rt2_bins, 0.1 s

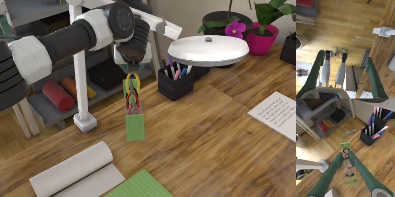R 679 -445 244, 36 52 -77, 82 -58 0, 14. L 426 -80 273, 0 0 -100, 0 -100 0, 124. Camera 198 -1085 783, 50 58 -64, 76 -65 -1

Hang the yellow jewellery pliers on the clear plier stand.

0 128 129 125 128 128 128 239 128 128 128 128 128 128 0
